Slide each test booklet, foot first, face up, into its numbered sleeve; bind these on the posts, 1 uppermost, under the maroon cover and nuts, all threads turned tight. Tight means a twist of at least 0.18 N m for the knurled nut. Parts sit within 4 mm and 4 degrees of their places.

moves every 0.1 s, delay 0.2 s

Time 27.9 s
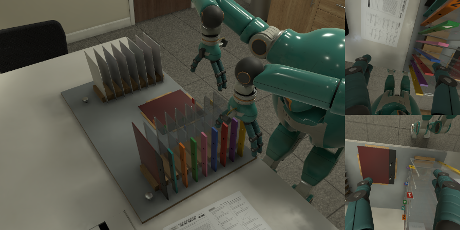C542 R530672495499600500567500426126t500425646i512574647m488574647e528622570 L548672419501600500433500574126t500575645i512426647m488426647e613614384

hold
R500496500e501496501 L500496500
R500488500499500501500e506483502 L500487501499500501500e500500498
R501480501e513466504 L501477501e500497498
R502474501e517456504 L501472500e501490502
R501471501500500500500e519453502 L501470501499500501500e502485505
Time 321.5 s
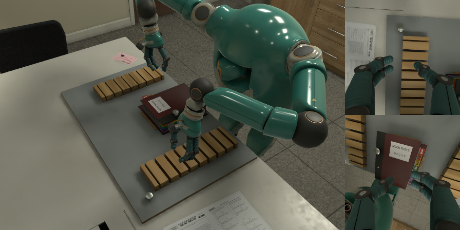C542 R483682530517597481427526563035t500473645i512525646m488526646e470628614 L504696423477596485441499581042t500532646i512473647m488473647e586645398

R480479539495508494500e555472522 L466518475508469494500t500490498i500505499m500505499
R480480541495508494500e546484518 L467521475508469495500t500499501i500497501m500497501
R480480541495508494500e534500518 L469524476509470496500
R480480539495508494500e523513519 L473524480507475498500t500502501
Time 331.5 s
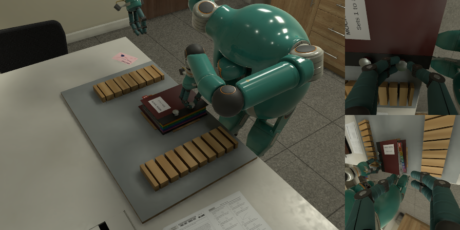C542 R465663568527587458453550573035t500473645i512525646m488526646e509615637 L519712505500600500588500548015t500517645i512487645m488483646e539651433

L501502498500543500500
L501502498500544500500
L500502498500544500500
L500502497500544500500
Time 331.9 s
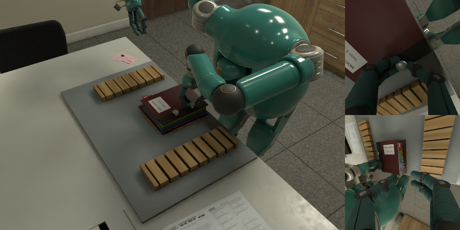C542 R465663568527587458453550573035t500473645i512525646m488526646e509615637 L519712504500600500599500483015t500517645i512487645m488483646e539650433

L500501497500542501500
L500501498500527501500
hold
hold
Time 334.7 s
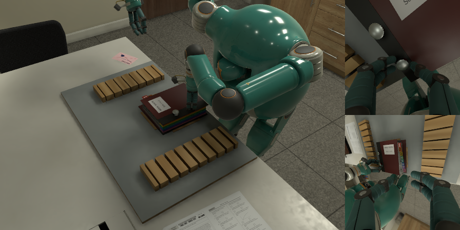C542 R465663568527587458453550573035t500473645i512525646m488526646e509616636 L519712504500600500498500600029t500524645i512478646m488478646e540653432

L500500500500446500500
L500500500500445499500
L500500500500445499500
L500500499500445500500
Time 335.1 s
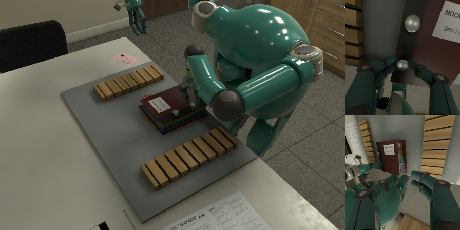C542 R465663568527587458453550573035t500473645i512525646m488526646e509616636 L518712504500600500425500566029t500524645i512478646m488478646e540656432

L500500499500446500500t500496500i500504500m500504500
L500500500500446499500t500490500i500505500m500505500e501503500
L500500500500445499500t500495500m500505500
L500500500500445499500t500501500i500505500m500505500
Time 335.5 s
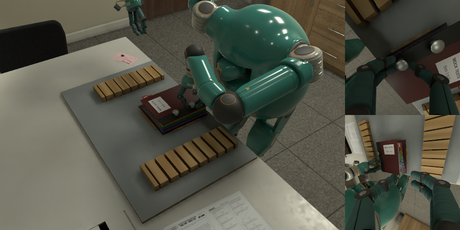C542 R465663568527587458453550573035t500473645i512525646m488526646e509616636 L518712503500600500401500489028t500523645i512478646m488478647e540658432

L501501500500449500500t500502500i500505500m500501500
L500500500500468500500t500498500i500500499
Lt500486495i500507497m500508497
Lt500477490i500515494m500517493
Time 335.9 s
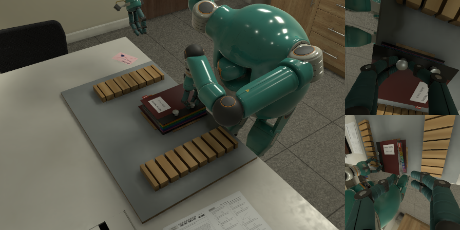C542 R465663568527587458453550573035t500473645i512525646m488526646e509615636 L519712503500600500440500420021t500521646i512484647m488482647e541660433

L500500500500500500500t500477489i500517493m500518493
Lt500480491i500516494m500515494
L500500500500504500500m500515494
L500500500500523500500
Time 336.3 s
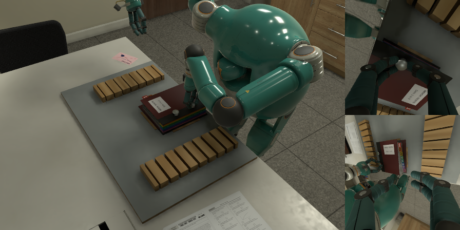C542 R465663568527587458453550573035t500473645i512525646m488526646e509615636 L518712503500600500448500415016t500517645i512484646m488484646e541661433

L500500501500544501500
L500500501500553501500
L500500501500554500500
L501500501500554500500
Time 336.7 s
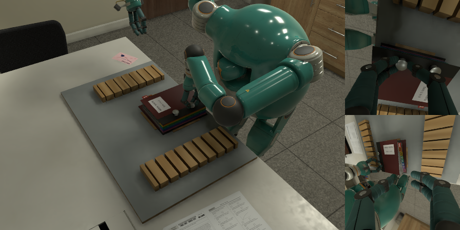C542 R465663568527587458453550573035t500473645i512525646m488526646e509615637 L518712503500600500422500437016t500517645i512485646m488484646e541660433

L501500501500555501500
L501500501500555501500t500479490i500516493m500516494
L502500501500555501500t500476488i500518492m500518492
L502500500500555501500t500473486i500520491m500520491
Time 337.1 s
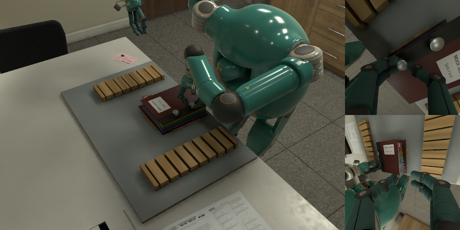C542 R465663568527587458453550573035t500473645i512525646m488526646e509615637 L518712504500600500401500515016t500517645i512485646m488484646e540657433

L502500500500555500500t500472485i500521491m500521491
L502500500499555500500m500520491
L502500500500555501500
L502499499500555501500
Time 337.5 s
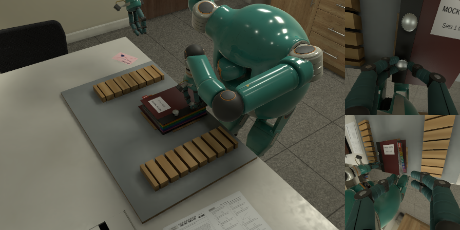C542 R465663568527587458453550573035t500473645i512525646m488526646e509615637 L518712504500600500445500583015t500517645i512485646m488485646e540655433

L502499499500554500500
L502500499500554500500
L502500498500555500500
L502499498500555501500
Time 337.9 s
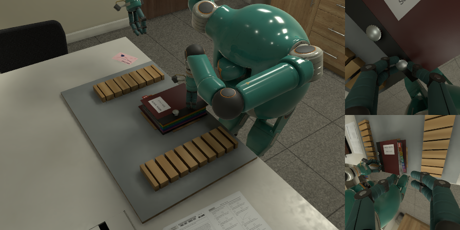C542 R465663568527587458453550573035t500473645i512525646m488526646e509615637 L519712504500600500524500597015t500517645i512485646m488485646e540653433

L502500498500555501500
L501500498499555500500
L501499497499555500500t500479490i500516493m500516494
L501500497500555500500t500493497i500506498m500506498
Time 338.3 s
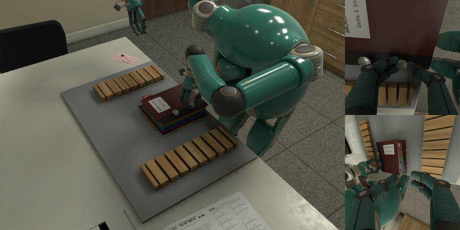C542 R465663568527587458453550573035t500473645i512525646m488526646e509615637 L519712504500600501588500547015t500517645i512485646m488485646e540651432

L500500497500554500500t500501500i500499500m500499500
L500500498500554501500t500502500i500498500m500498500
L500500498500547501500t500503500i500498500m500497500
L500500499500509500500t500503500i500498500m500497500
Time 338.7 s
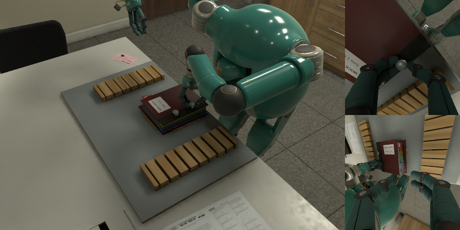C542 R465663568527587458453550573035t500473645i512525646m488526646e509615637 L519712504500600500594500467018t500518645i512483646m488483646e540650432

L501500501500468499500
L501500501500449499500i500500499
L500500501500445499500
L500500501500445500500
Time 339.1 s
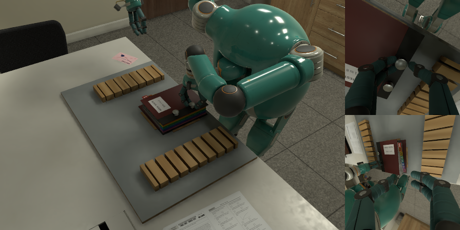C542 R465663568527587458453550573035t500473645i512525646m488526646e509615636 L519712503500600500588500453024t500521645i512480646m488480646e540650432

L500500500500446500500e499500502
L500500500500446499500i500499500m500499500
L500500500500445499500
L499500501500445500500t500501500i500499501
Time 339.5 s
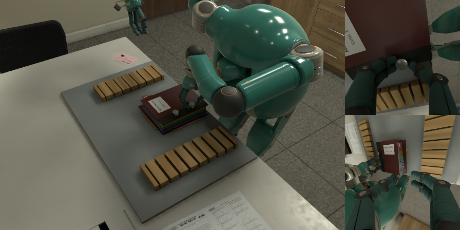C542 R465663568527587458453550573035t500473645i512525646m488526646e509615636 L519712504500600500594500533025t500522645i512480646m488480646e540651432

L499500501500445500500i500499501m500499500
L499500500500446499500t500501500
L500500500500446499500t500501500i500499500m500499500
L500500500500445500500
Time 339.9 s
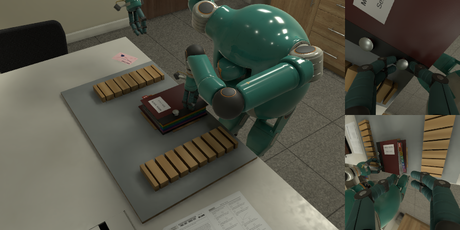C542 R465663568527587458453550573035t500473645i512525646m488526646e509615636 L519712504500600500538500592027t500522645i512479646m488479646e540652432

L499500500500445500500
L499500500500445499500
L500500500500446499500e500502500
L500500500500446500500
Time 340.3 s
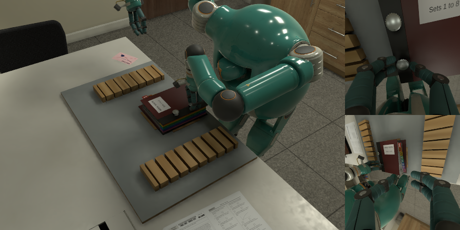C542 R465663568527587458453550573035t500473645i512525646m488526646e509615636 L519712504500600500458500591028t500523645i512478646m488478646e540655432

L500500500500445500500
L500500500500445500500
L500500499500445499500t500497500i500504500m500504500
L500500500500445499500t500491500
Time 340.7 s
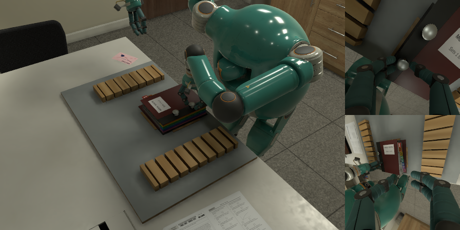C542 R465663568527587458453550573035t500473645i512525646m488526646e509615636 L519712504500600500405500530028t500523645i512478646m488478646e540656432

L500500500500446499500t500496500i500505500m500504500
L500500500500446500500t500501500i500505500m500504500
L501500499500449500500t500502500i500505500m500504500
L501500499500468500500i500501500m500505500
